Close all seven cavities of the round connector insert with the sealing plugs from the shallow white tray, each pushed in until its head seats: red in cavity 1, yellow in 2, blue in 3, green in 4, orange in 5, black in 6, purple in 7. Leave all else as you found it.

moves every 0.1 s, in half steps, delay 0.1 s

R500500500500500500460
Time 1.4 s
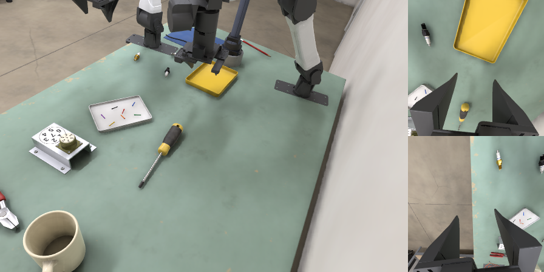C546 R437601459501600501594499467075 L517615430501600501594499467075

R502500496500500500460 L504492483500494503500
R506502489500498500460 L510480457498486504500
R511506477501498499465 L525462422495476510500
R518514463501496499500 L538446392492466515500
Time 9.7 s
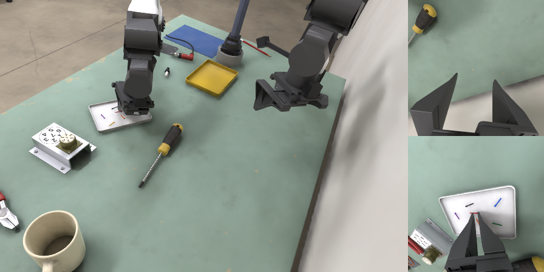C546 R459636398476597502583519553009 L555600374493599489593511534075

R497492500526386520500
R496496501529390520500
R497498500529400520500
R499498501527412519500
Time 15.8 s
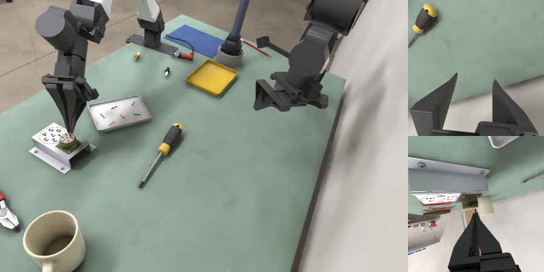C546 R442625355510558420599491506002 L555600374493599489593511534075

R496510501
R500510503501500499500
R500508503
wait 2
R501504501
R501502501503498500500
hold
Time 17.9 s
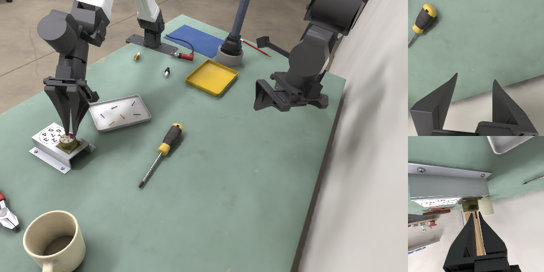C546 R442627355510558419599491506009 L555600374493599489593511534075

R499498501501500501500
R496476498500500503500
R496468496497496508500
R496468496493490517500
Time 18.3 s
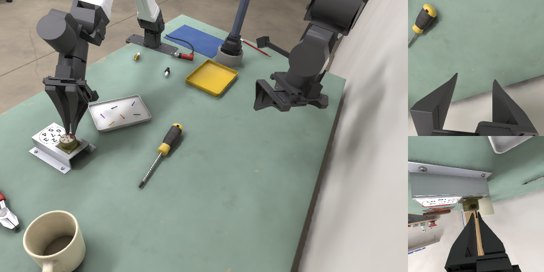C546 R442626355510558419599492507009 L555600374493599489593511534075

R498478494487482530500
R499484493482472546500
R501492492478462562497
R501494492475456578500
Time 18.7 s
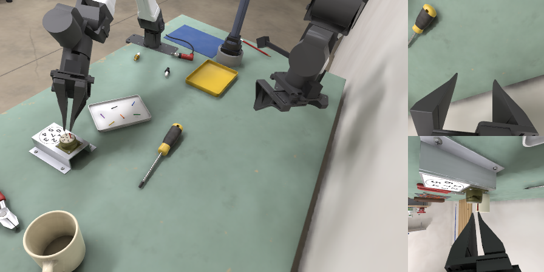C546 R441623354509553416596517521008 L555600374493599489593511534075

R499498490472454589497
R498500491470454593500
R498500491472458589500
R498500491474466582500
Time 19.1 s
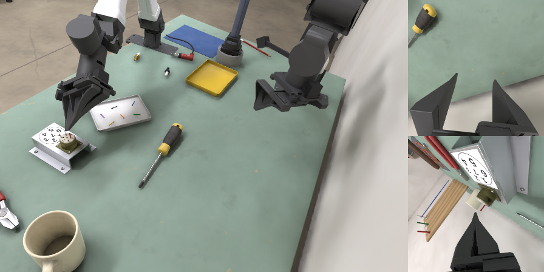C546 R441624352509542409559571538000 L555600374493599489593511534075

R498506491477472571500
R502514496482478558500
R504518499487484543500
R503516500493490528500
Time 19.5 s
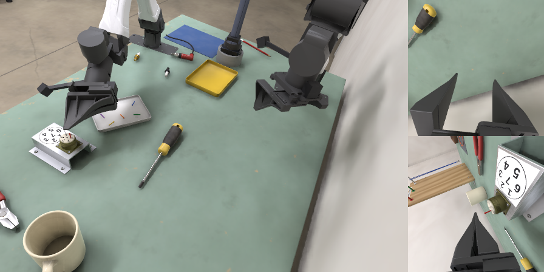C546 R440623351509531405514594532000 L555600374493599489593511534075

R503512500496494517500
hold
hold
R503512497
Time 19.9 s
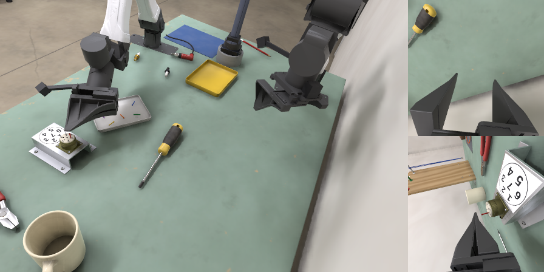C546 R440625351509529405503595530000 L555600374493599489593511534075

R504522499500498503500
R503530500501498501500
R501536504504500499500
R505546509510500496500
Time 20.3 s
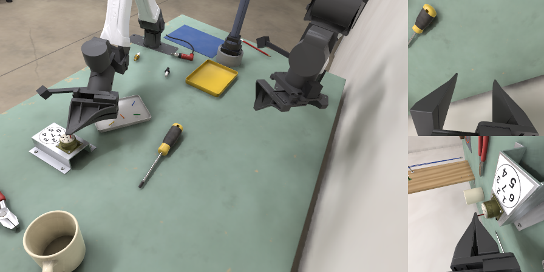C546 R440627351509529405502596529000 L555600374493599489593511534075

R506562516516500494500
R507572520519500494500
R510582523522500491500
R507592529525502492500
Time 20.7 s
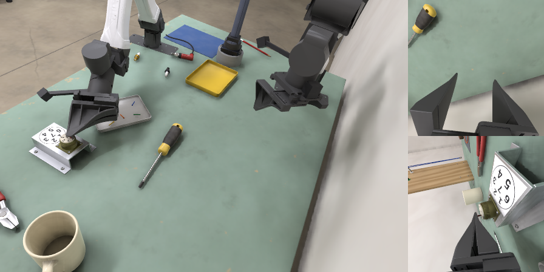C546 R441629351509529405502595530000 L555600374493599489593511534075

R508598533529502490500
R508594533
hold
hold
